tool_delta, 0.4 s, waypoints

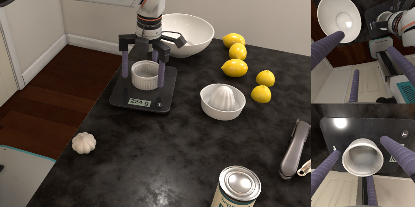R 5 552 761, 0 100 0, 63 0 -78, 108. L 10 305 901, 0 100 0, -28 0 -96, 116. Camera 602, 4 66 75, 100 -6 0

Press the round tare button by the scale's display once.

R500502476500500501500 L500500500500500500500
